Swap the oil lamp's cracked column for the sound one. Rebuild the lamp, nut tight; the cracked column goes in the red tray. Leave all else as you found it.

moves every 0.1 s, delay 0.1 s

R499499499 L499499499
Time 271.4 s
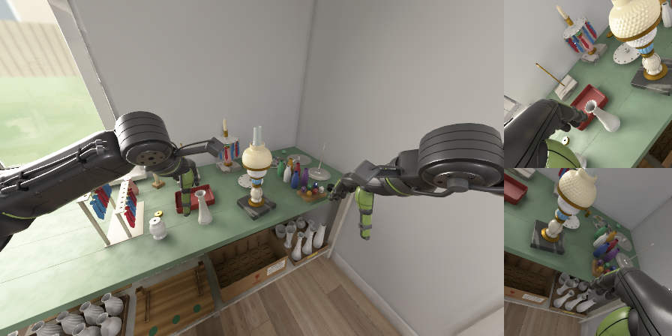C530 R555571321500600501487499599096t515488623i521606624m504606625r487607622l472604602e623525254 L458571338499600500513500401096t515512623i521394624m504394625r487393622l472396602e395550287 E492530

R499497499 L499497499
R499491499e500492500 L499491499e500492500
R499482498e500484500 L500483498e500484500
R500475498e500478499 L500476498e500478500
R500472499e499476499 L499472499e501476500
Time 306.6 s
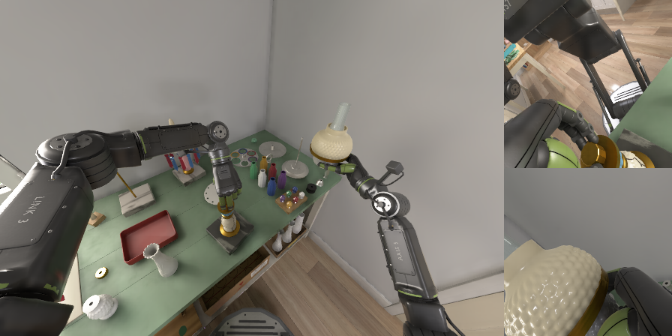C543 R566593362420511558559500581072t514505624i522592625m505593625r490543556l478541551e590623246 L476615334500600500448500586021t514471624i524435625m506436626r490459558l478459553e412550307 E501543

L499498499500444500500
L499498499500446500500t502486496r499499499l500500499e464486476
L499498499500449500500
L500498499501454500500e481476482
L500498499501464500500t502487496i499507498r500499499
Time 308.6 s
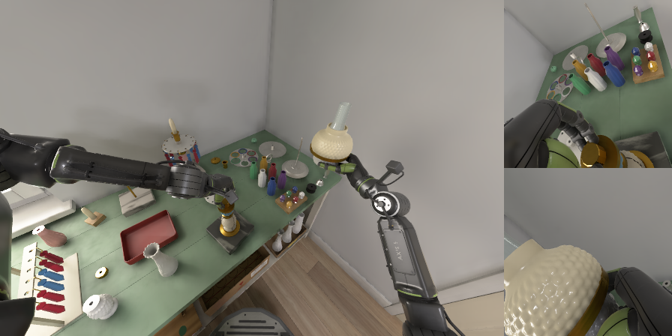C543 R566593363420511558559500581072t514505624i523592625m505593625r490543556l478541551e590623246 L476615334500600499479500402021t515472624i524436625m505436626r490457556l478459551e402539300 E501543

L499498499500443501500e549504527
L499499499500443501500e553501523
L499499499500443501500
L499499499499444501500e544503513
L499499499499450501500e539493508
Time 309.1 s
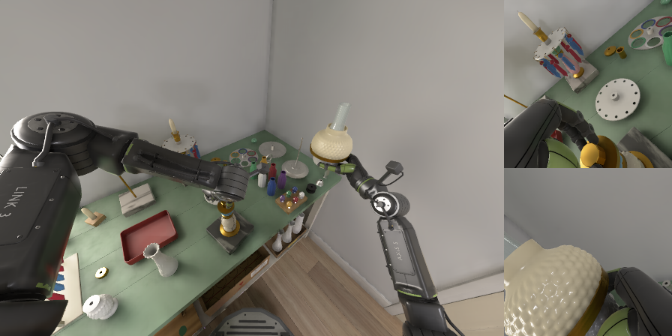C543 R565594363420511558559500581072t514505624i523592625m505593625r490543556l478541551e589623246 L476615334500600501573500432020t514472624i524436625m505436626r490457556l478459551e425542311 E501543

L499499499499458501500t504485497m501508497r500499500e531488504
L499498499499475500500
hold
L498499499
hold
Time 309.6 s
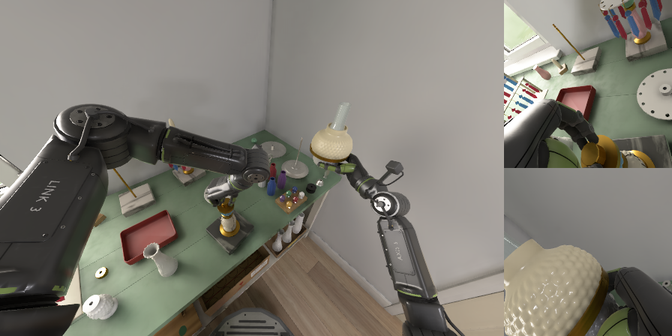C543 R565594363420511558559500581072t514505624i523592625m505593625r490543556l478541551e589623246 L476614334499600500597501475021t514472624i524436625m507436626r490457556l478459551e433539312 E501543

Lt503489497i499504499m500507497
Lt501496499i500501500m500502499
L499499499500501500500t500501500i500499500m500499500
L499499499501502500500t500503500i500497500m500497500
L499499499501506500500t500505500i500495500m500495500
L499499499500520500500t501507500i500492500m500491499r500502503l500501501
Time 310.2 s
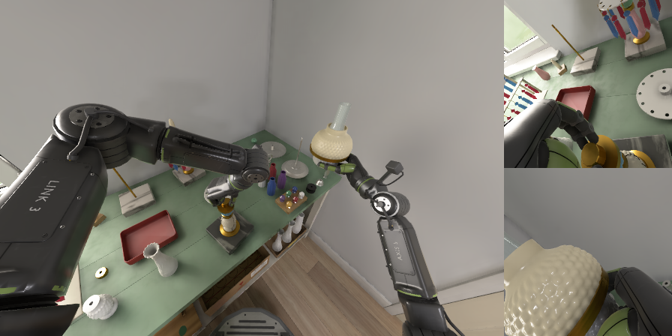C543 R565594363420511558559500581072t514505624i523592625m505593625r490543556l478541551e589623246 L476614334500600500596501473026t514474625i524434625m507433626r490457556l478459551e433539312 E501543

L498499499500536499500t501504500i500495500m500494499r500501503l501502505e484487494
L498499498500548499500m500497500r500502506l500501504
L498498497500554500500m500501500r500501503
L499498498501556500500r500500502l500500502e460491486
L499499499500556499500r500500502
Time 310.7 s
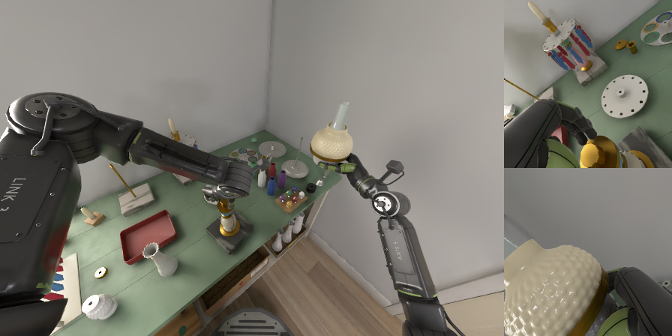C543 R565593362420511558559500581072t514505624i523592625m505593625r490543556l478541551e589622246 L476614334499600500550500413036t515479625i524428625m507427626r490459561l478460556e418532307 E501543

L499499499500556499500e454495477
L499499498501556499500r500500502l501500502
L499498498501553499500r500500502e465495476
L498499499500550500500r500500502
L499499500500538499500l500500501
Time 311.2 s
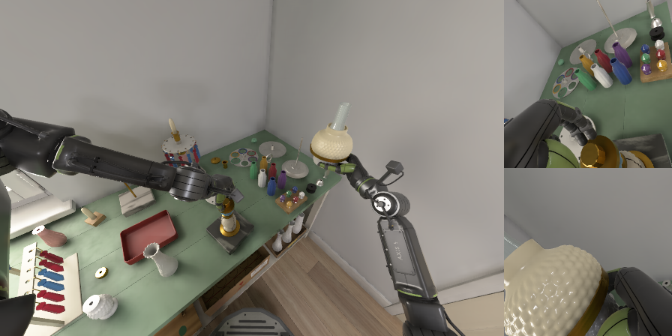C543 R566593363420511558559500581072t514505624i523592625m505593625r490543556l478541551e590623246 L476615333499600500453500412036t515479625i524428625m507428625r490459564l479460558e399529295 E501543

R500498499 L500498500500525499500r500501501
L499499500500516499500r500501501e509483498
L499499499500514499500
L499499498500514500500e515482501
L499498499500514500500e510490502
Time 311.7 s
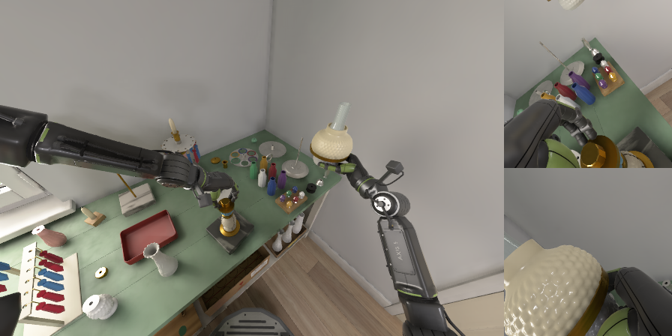C543 R566593363420511558559500581072t514505624i523592625m505593625r490543556l478541551e590623246 L476614334500600500423500437036t515479625i524428625m507428625r490460566l478460559e401522293 E501543

L499499500500514500500
L500499500501516500500
L499500498501521500500e473548501
L498499498500526500500
L497499498500529500500
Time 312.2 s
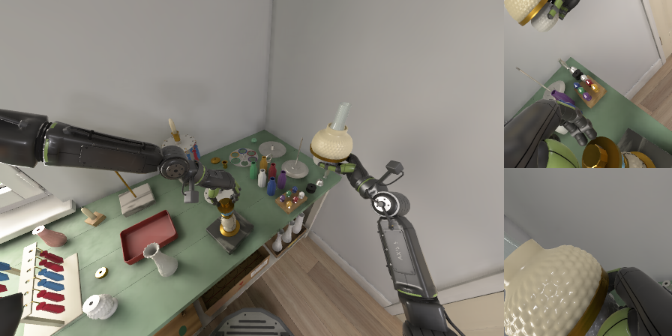C543 R566594363420511558559500581072t514505624i523592625m505593625r490543556l478541551e589623246 L476615334499600500406500467036t515479625i524428625m507428625r490460566l478460559e395534294 E501543

L499498498500533499500
L500499499500541499500
L500499499501548499500e522523520
L500499499501553499500
L500499499501556500500e542511526
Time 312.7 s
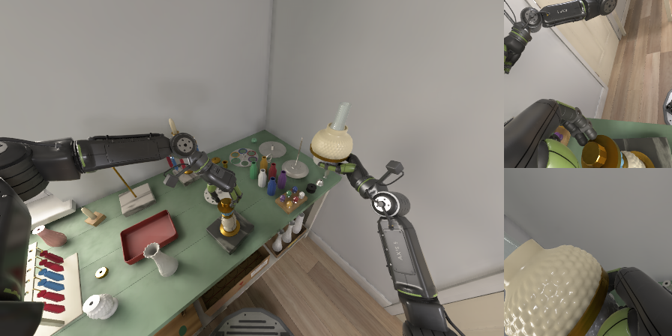C543 R566594363420511558559500581072t514505624i523592625m505593625r490543556l478541551e590623246 L476615334500600500408500539036t515479625i524428625m507428625r490460566l478460559e402549301 E501543

L500500498500556500500
L499499498500556500500e550502522
L499499498501556501500
L498499498502556501500
L498500499501556501500e540498509
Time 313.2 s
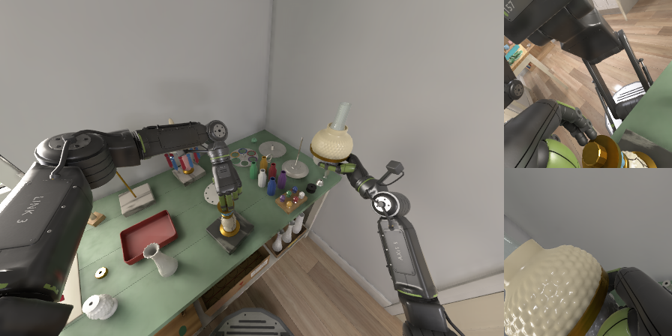C543 R565593362420511558559500581072t514505624i523592625m505593625r490543556l478541551e589623246 L477614333501600499486501599036t515479625i524428625m507428625r490460566l478460559e425551311 E501543

L498500499501556500500
L498499499501551501500e525491503
L498498499501542501500
L498498499501524501500
L499499499501508500500
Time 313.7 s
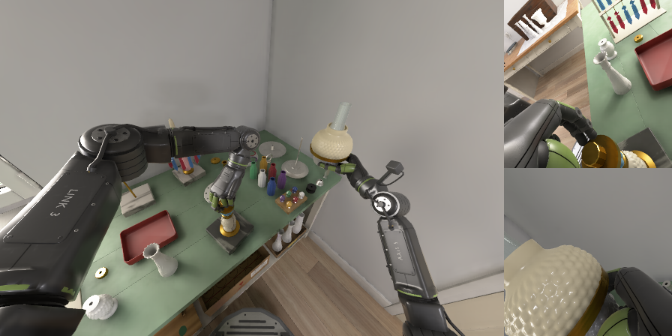C543 R565593362420511558559500581072t514505624i523592625m505593625r490543556l478541551e589623246 L476614334500600499564501577036t515479625i524428625m507428625r490460566l478460559e435548313 E501543

hold
L499499499500500500500
hold
Lt500494500i500504501m500505500
hold
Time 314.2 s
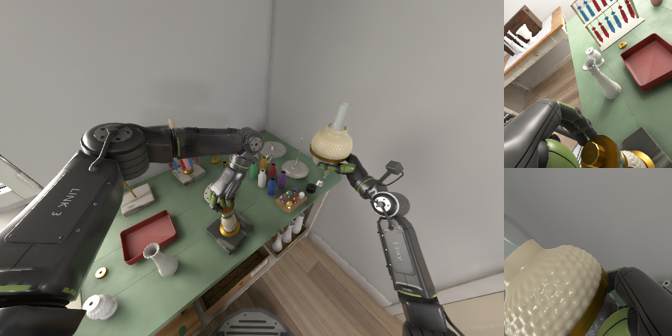C543 R565594362420511558559500581072t514505624i523592625m505593625r490543556l478541551e589623246 L476614334500600499570501572036t515479625i524428625m507428625r490460566l478460559e436548313 E501543

Li500505500m500505500
Lt500495500i499507500m500505500
Lt500495500i500506500m500505500
Lt500495500i500506500m500501500
Lt500495499i499502499m499503499
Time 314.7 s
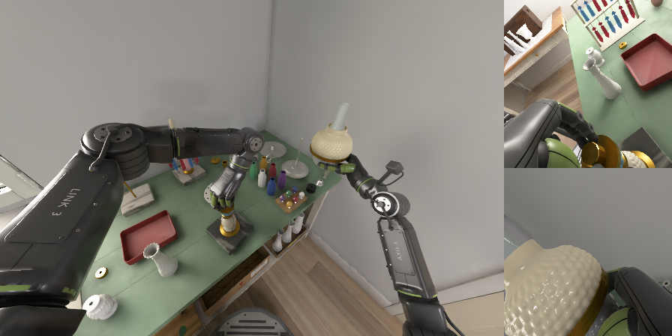C543 R565594362420511558559500581072t514505624i523592625m505593625r490543556l478541551e589623246 L476614334500600499570501572022t515472625i524435626m507434626r490460566l478460559e436548313 E501543

Lt501490497i499504498m499505498r500500497l501500498
L499500499500497500500i499505498
L498499499500480500500m500505498r500500497l501500497e497504500
L498499498500461500500t501489497i499507498m500507497r500500497
L498499498500450500500m500507498r500500497l500500498e480507497
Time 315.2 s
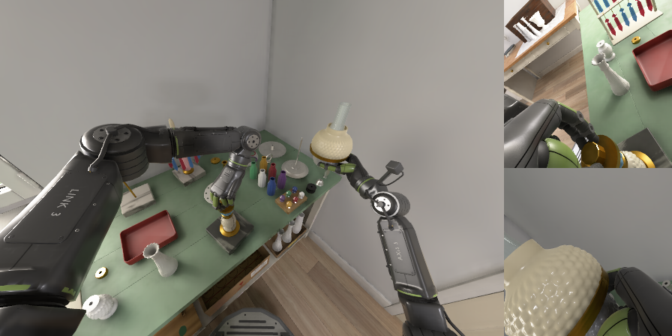C543 R565594362420511558559500581072t514505624i523592625m505593625r490543556l478541551e589623246 L476614334499600499554501584021t514471624i524435626m506435626r490460563l479460556e435549313 E501543

L498498498500446500500r500500497l500500498
L499498499501444500500e465503492
L499498499500443500500t502487496i499507498r500499497l500499498
L499498499500444500500t502486496i498508498m500508497l500499498e456498484
L499498499500444500500t502485496l500499498
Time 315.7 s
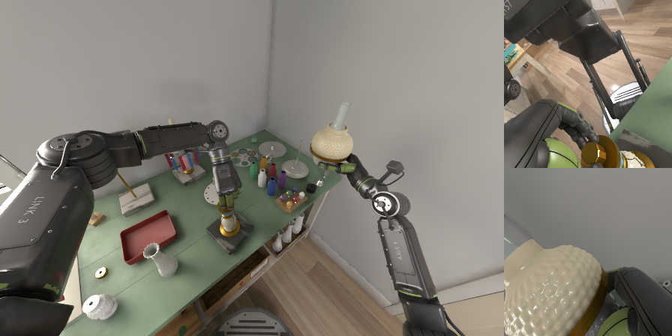C543 R566593362420511558559500581072t514505624i523592625m505593625r490543556l478541551e590623246 L476615334500600500448500586020t514471624i524436625m506435626r490459558l479459553e414551308 E501543

L499498499500444500500i498509498r500499498l500499498e454493476
L499498499501444500500
L500498499501447500500r499499499e466485476
L500498499501451500500
L500498500500459499500r499498499e488474486
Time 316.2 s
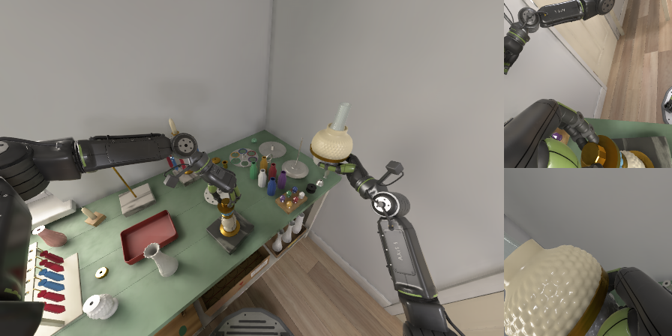C543 R566594363420511558559500581072t514505624i523592625m505593625r490543556l478541551e590623246 L476615334499600500401499513020t515471624i524436626m506435626r490458556l478458551e397547298 E501543

L500498500500469499500t502486496i499508497m500507497
L500498500500475500500t502489497i499506498m500505498
L500499499500478500500t502488497m500506498
L500499499501478500500e522458501
L500499499500479500500t502486496i498507498e527456502
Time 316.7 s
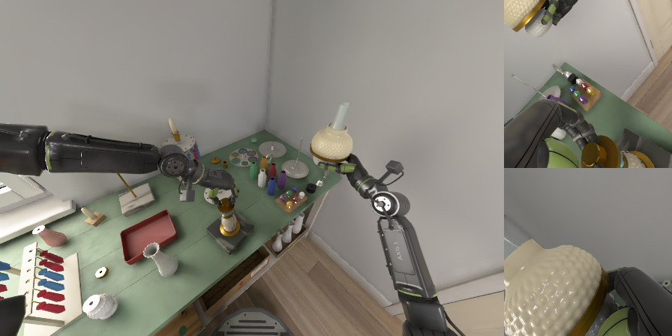C543 R566593363420511558559500581072t514505624i523592625m505593625r490543556l478541551e590623247 L476614334500600500408500461020t515472624i524436625m507436625r490457556l478458551e395533293 E501543

L499499498499481500500t502487497i498506499e518475501
L500499498499482500500t501488497m499505498
L500499499500483500500t502488497e488518500
L499499499501483500500
L499498499501483500500t503486496i499506498e488526502
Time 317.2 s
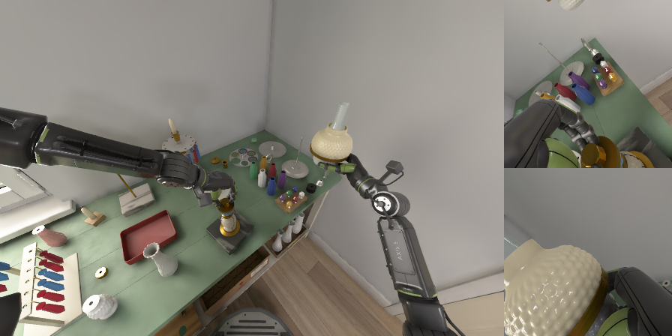C543 R566593363420511558559500581072t514505624i523592625m505593625r490543556l478541551e590623246 L476614334500600500428500430021t515472625i524436626m506436625r490457556l478458551e398526293 E501543

L499499499500481500500t502488497i499506498e490526503
L499499499500470500500
L499499500500457500500
L500499500500449500500
L500499500500445500500t502486496i499507498e540505527
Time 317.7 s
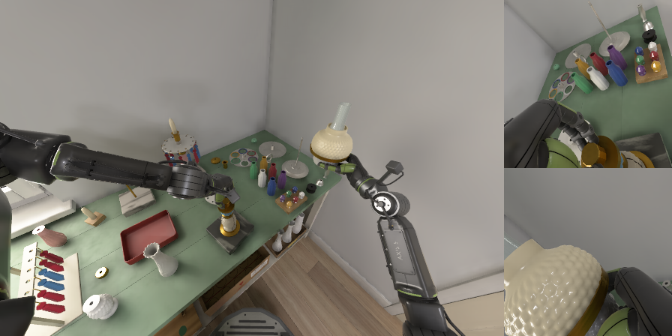C543 R566593363420511558559500581072t514505624i523592625m505593625r490543556l478541551e590623247 L476614334500600500473500404021t515472625i524436626m506436625r490457556l478458551e398536297 E501543

L499499500500443501500t502484496m500506498
L499499499500444501500t502483496i499507498e549502523
L499499499499443501500e549502519
L499499499499444501500
L499499499499448501500t504484496e539502510
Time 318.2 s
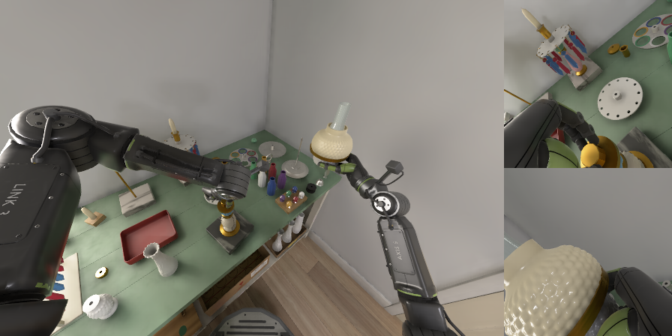C543 R565594363420511558559500581072t514505624i523592625m505593625r490543556l478541551e589623246 L476614334500600500576500435020t513472625i524437625m506436625r490457556l478458551e425540310 E501543

L498499499499454501500e532499506
L499499499500470500500
L499499498500487500500
hold
hold
